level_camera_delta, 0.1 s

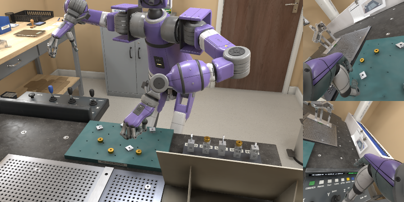R -409 423 1243, 0 100 0, -73 0 -68, 96, tips 15 -12 123, 21 106 124, 4 106 125, -13 107 122. L -69 617 837, 0 100 0, 78 0 63, 16, tips 17 -25 106, 17 -69 107, 6 -43 74, -10 -41 66. Camera 695, -1 48 87, 100 1 0

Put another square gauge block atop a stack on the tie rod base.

R500500500500500500500 L481527503500504501501t501501500i500500500m500500500r500500500
